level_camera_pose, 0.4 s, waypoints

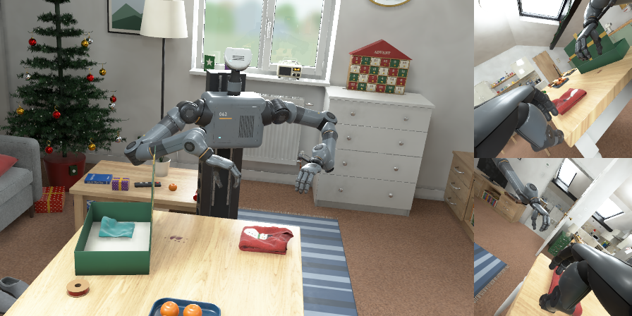R 19 751 1797, 25 97 -3, 96 -25 -14, 50, tips 17 13 124, 27 80 125, 6 80 125, -16 80 121. L 329 793 1882, -26 87 -41, 35 48 80, 27, tips 17 -25 124, 25 -69 124, 6 -69 124, -15 -69 121. Base. Camera 917, 2 34 94, 100 -7 0
R505688699525597497596475486050t500500500i500500500m500500500r500500500 L582698720474587459535548580027t500500500i500500500m500500500r500500500 B500500500

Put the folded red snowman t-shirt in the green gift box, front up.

Ri500499500 Lt500501500r500501500 B500500581
